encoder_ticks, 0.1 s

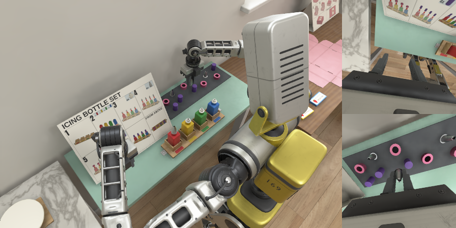R joints 87 37 -87 85 -93 91 -125, 511 -190 92, 1 0 -100, -13 -99 0, 18. L joints 113 87 -93 122 101 -106 34, 320 370 193, 1 0 -100, -5 -100 0, 57. Torso joints 413. Base. Camera -37 497 947, 43 -43 -79, -70 -71 0
3039,2472,1061,3010,992,3084,622,18,3330,3033,989,3431,3199,847,2432,57,413,0,0,2048

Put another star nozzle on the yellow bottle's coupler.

3059,2454,1067,3099,1015,3105,762,0,3330,3033,989,3431,3200,846,2432,57,412,0,0,2048
